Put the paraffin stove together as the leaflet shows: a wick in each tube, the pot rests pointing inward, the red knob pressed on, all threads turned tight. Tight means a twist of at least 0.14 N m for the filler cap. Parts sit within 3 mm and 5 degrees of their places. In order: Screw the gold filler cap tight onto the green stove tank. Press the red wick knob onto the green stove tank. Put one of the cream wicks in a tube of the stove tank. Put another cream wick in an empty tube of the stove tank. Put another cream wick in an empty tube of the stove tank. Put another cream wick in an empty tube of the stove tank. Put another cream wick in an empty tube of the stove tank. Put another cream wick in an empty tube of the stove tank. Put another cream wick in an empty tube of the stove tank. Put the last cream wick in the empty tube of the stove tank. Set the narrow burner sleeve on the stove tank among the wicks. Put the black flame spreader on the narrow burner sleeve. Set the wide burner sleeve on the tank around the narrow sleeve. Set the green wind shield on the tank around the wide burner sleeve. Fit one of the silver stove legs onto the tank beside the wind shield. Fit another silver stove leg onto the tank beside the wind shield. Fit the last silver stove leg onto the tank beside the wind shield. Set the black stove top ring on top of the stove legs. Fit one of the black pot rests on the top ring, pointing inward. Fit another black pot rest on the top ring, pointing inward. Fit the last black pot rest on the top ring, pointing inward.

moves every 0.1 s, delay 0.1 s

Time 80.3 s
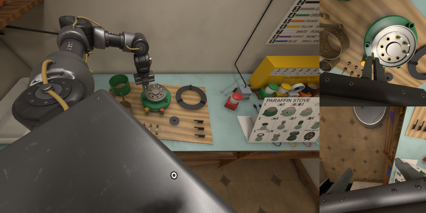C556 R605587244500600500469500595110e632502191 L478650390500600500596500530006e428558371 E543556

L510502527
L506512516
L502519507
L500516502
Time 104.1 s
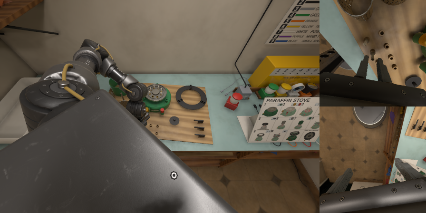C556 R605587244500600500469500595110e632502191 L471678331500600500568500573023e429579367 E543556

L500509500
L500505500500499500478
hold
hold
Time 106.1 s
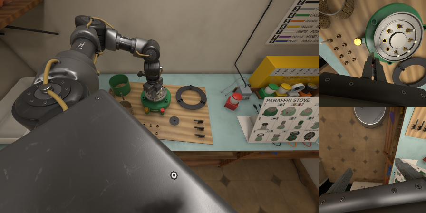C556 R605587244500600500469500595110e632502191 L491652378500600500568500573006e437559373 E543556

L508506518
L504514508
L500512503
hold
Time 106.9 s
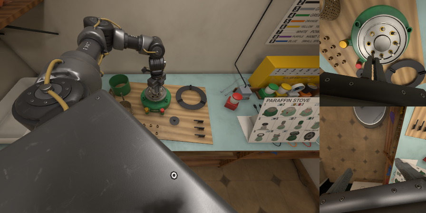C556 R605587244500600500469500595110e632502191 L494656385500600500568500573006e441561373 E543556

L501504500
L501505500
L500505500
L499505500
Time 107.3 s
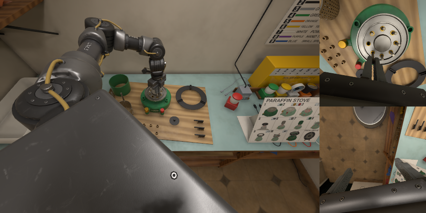C556 R605587244500600500469500595110e632502191 L495657385500600500568500573006e441561373 E543556

L500505500
L500506500
L500506500
L500506499
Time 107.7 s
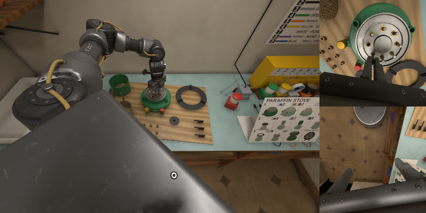C556 R605587244500600500469500595110e632502191 L494660385500600500568500573006e442563373 E543556

L500505499
L500505500
L500506500
L500506500
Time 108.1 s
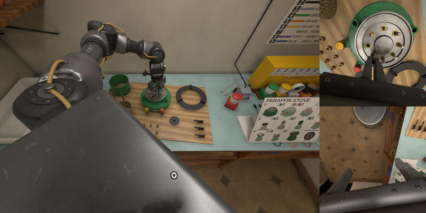C556 R605587244500600500469500595110e632502191 L495663385500600500568500573006e443565373 E543556

L500506500
L500506500e501499500
L500505500
L500505500
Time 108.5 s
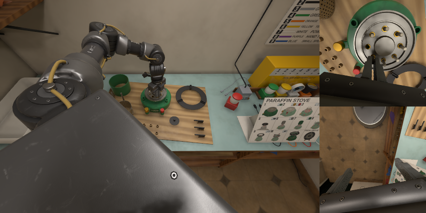C556 R605587244500600500469500595110e632502191 L494665385500600500568500573006e443565373 E543556

L500506499
L500504500
hold
L500501500
hold
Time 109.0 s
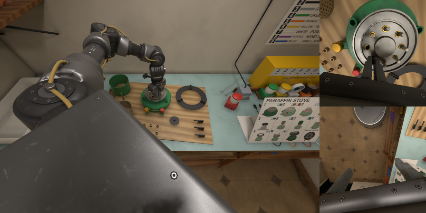C556 R605587244500600500469500595110e632502191 L495667385500600500568500573006e444566373 E543556

L499501500500500500516
hold
hold
hold
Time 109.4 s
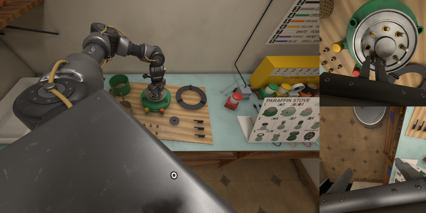C556 R605587244500600500469500595110e632502191 L494667385500600500568500573020e444566373 E543556

hold
L500493500
L501484500
L500480498
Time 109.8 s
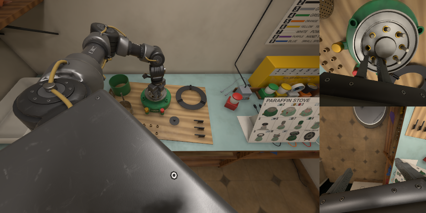C556 R605587244500600500469500595110e632502191 L494666385500600500568500573022e443566373 E543556

L497482495
L491489488
L486498478
L479504468
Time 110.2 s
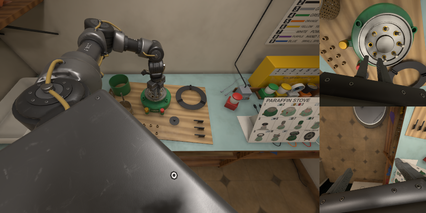C556 R605587244500600500469500595110e632502191 L492659382500600500568500573022e438562373 E543556

L474507460
L471508456
L470508453e475502493
L470508453
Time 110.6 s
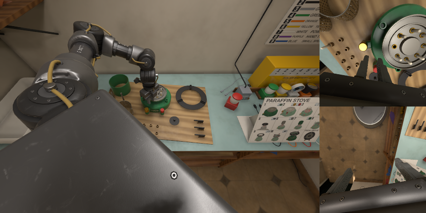C556 R605587244500600500469500595110e632502191 L483662367500600501568500573022e429564370 E543556

L470508453
L470509453
L470509454
L473510460
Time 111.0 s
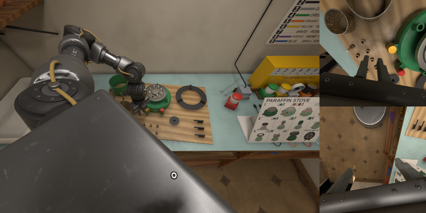C556 R605587244500600500469500595110e632502191 L468666344500600501568500573022e418567366 E543556

L480514469
L486518479
L493521489
L498516496
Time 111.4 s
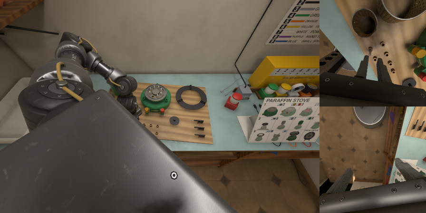C556 R605587244500600500469500595110e632502191 L461671333500600500568500573022e416571364 E543556

L500507499
L500501500
hold
hold
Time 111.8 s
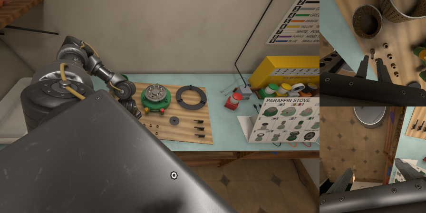C556 R605587244500600500469500595110e632502191 L460675332500600500568500573022e415574363 E543556

L500503499
L500509499e504503501
L500513499
L500514500
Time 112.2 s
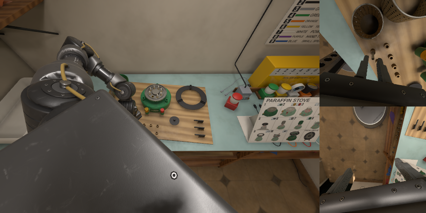C556 R605587244500600500469500595110e632502191 L460677332500600500568500573022e416574363 E543556

L500511500
L500506500500500500478
hold
hold
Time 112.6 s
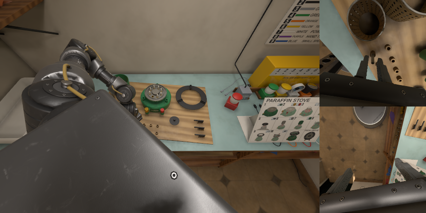C556 R605587244500600500469500595110e632502191 L460681332500600500568500573022e417577363 E543556

L500500500
hold
L500493500
L500482500
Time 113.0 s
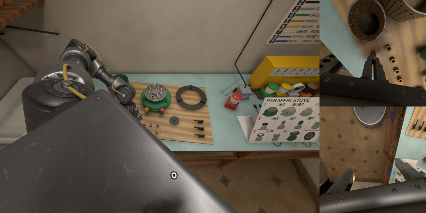C556 R605587244500600500469500595110e632502191 L460681332500600500568500573006e417576363 E543556

L502471503
L504463509
L510465521
L517473534
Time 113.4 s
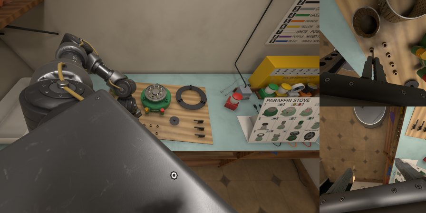C556 R605587244500600500469500595110e632502191 L461670333500600500568500573006e415571364 E543556

L523481546
L526485553e512483509
L527486555
L527485556
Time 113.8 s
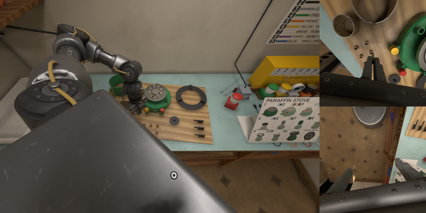C556 R605587244500600500469500595110e632502191 L470661351500600500568500573006e418563367 E543556

L526486553
L526486553
L523488546
L518491537
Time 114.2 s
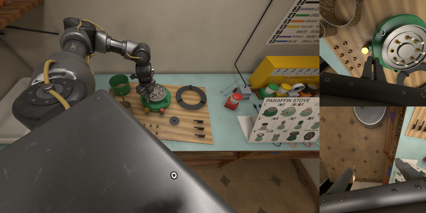C556 R605587244500600500469500595110e632502191 L482655377500600499568501573006e429559371 E543556

L512498525
L506507513
L502510504
hold
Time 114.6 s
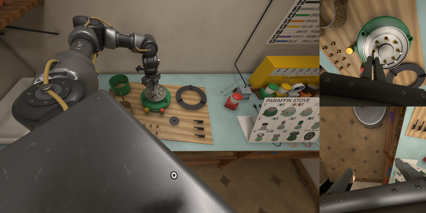C556 R605587244500600500469500595110e632502191 L486654386500600500568500573006e433560372 E543556

hold
hold
L500500500
L500502500
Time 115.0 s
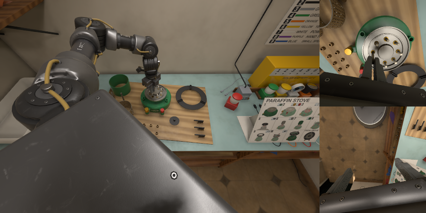C556 R605587244500600500469500595110e632502191 L487656386500600500568500573006e434561372 E543556

L500504500
L500505500
L499505500
L499506499
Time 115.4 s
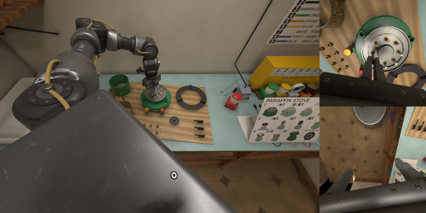C556 R605587244500600500469500595110e632502191 L487657386500600500568500573006e434561372 E543556

L500506499
L500506500
L500506500
L500505500
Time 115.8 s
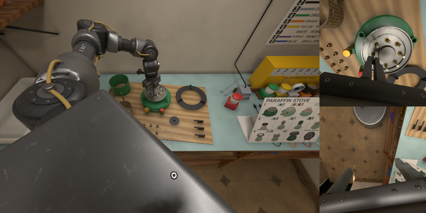C556 R605587244500600500469500595110e632502191 L486660386500600500568500573006e435563372 E543556

L500505500e503498501
L500506500e503498501
L500506500e501502500
L500505500
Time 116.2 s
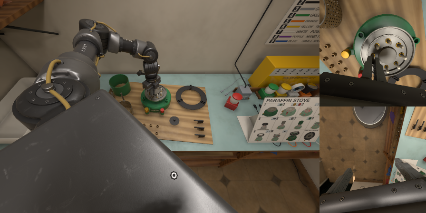C556 R605587244500600500469500595110e632502191 L486663386500600500568500573006e436563372 E543556

L500505500
L500506500
L500506500
L500505500
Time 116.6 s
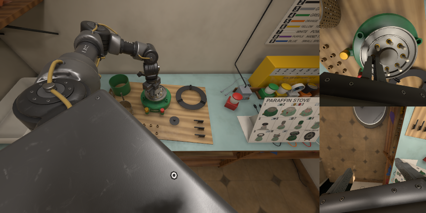C556 R605587244500600500469500595110e632502191 L486665386500600500568500573006e436564372 E543556

L500505499
L500504499
hold
L500501500
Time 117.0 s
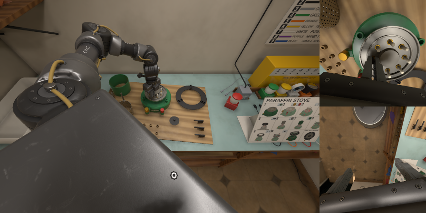C556 R605587244500600500469500595110e632502191 L486667386500600500568500573006e437565372 E543556

hold
L500501500500500500516
hold
hold
hold
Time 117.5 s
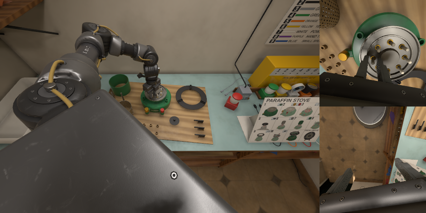C556 R605587244500600500469500595110e632502191 L486667386500600500568500573022e437565372 E543556

hold
L499493499
L498484498500500500505
L493482493
L486487486500500500513
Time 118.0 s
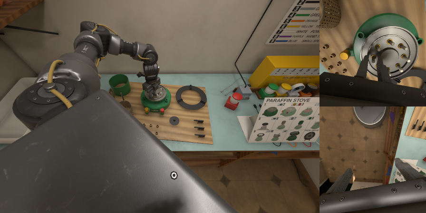C556 R605587244500600500469500595110e632502191 L486663385500600500568500573027e434563372 E543556

L476495477
L468502468499500500511
L462507462
L459508459500500500510
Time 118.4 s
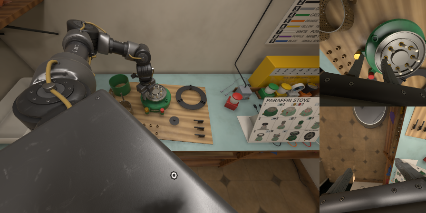C556 R605587244500600500469500595110e632502191 L477661376500600500568500573049e424562369 E543556

L458508459
L459507459500500500511
L459507459
L460508460499501500507
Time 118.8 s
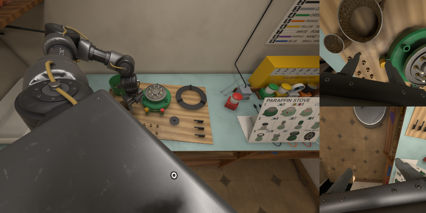C556 R605587244500600500469500595110e632502191 L459664359500600501568500573070e408562362 E543556

L464508463
L469507469
L478510479
L488514488
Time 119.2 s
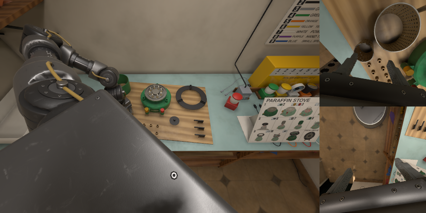C556 R605587244500600500469500595110e632502191 L443668342500600500568500573077e395560353 E543556

L495512495
hold
hold
hold
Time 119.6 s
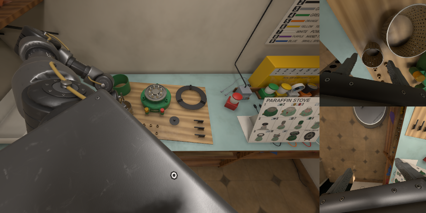C556 R605587244500600500469500595110e632502191 L441672340500600500568500573077e395561353 E543556

L500505498
L501512498
L501517499e509508506
L500518499e510507507
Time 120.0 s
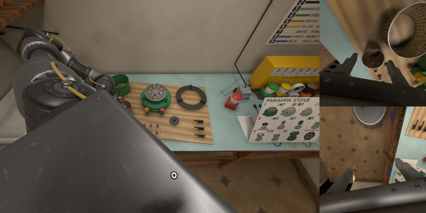C556 R605587244500600500469500595110e632502191 L441674340500600500569500573077e396562354 E543556

L501513500
L500506500500499499460
L500501499500499500460
L499500499500500500460
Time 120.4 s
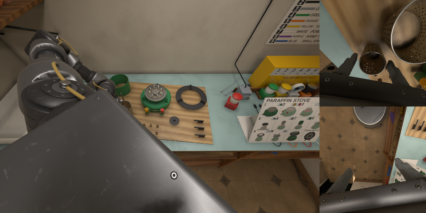C556 R605587244500600500469500595110e632502191 L441680340500600500568500573066e399565355 E543556

L500500500500501500460
L500498500500500500490
L501489500500500500490
L503479501500499500490
